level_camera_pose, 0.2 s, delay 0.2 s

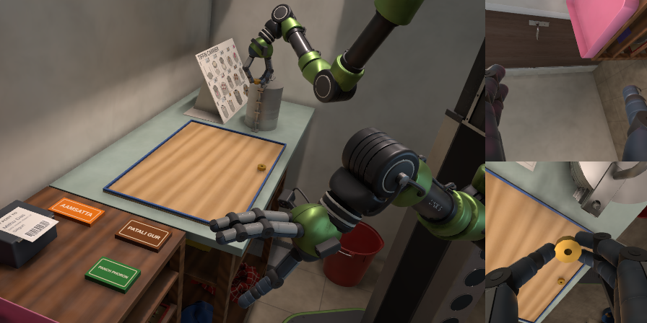R 104 430 1390, 0 100 0, 95 0 30, 20, tips 0 -19 144, 12 18 146, -12 19 146. L 37 370 368, -87 34 -36, 31 94 13, 126, tips 0 75 145, 12 -74 147, -12 -74 147. Base. Camera 663, 6 49 87, 99 -12 0
R526608598500600500595500530020t500500500i500500500m500500500 L509592342413534464531594513126t500500500i500500500m500500500 B500500500

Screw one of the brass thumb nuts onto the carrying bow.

R532607604500600500596500528006t500511496i500489496m500490497
